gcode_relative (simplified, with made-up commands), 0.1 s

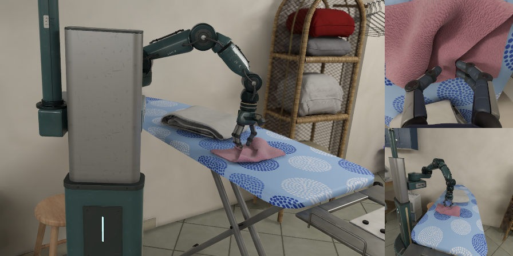R 159 -459 934, -2 3 -100, -50 87 4, 25, tips 0 -20 121, 10 19 123, -10 20 122. Camera -1167 -163 1385, 95 -8 -29, -6 -100 6

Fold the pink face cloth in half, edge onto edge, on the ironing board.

G91 G1 X0.2 Y0.2 Z-5.5 A0.2 B-0.1 C0.0 S31.2
